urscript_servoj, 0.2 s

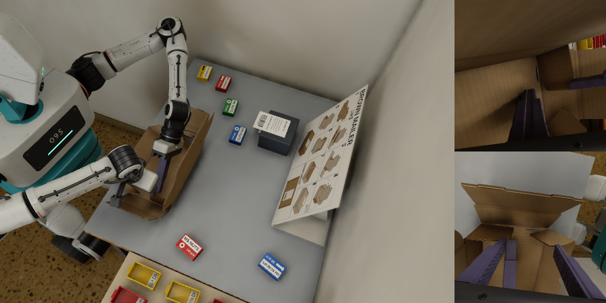R joints 126 11 -110 83 141 -81 146, 399 23 90, -19 16 -97, -98 -12 17, 82. L joints 114 56 -116 118 127 -40 49, 421 66 17, 9 -71 -70, 7 -69 72, 0. Torso joints 208. Base. Camera 823 -247 1010, -24 47 -85, 87 49 3
servoj([2.1942, 0.1863, -1.9145, 1.4438, 2.4544, -1.4188, 2.5524]) # right
rq_move(91) # right
servoj([1.9880, 0.9799, -2.0219, 2.0545, 2.2235, -0.6925, 0.8507]) # left
rq_move(255) # left
set_torso([0.208])
set_base([0.000, 0.000, 0.0000])

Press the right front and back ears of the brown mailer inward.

servoj([2.1767, 0.1587, -1.9447, 1.4004, 2.4621, -1.4124, 2.5196]) # right
rq_move(116) # right
servoj([1.9811, 0.9697, -2.0295, 2.0471, 2.2197, -0.6972, 0.8522]) # left
rq_move(254) # left
set_base([0.000, 0.000, -0.0001])
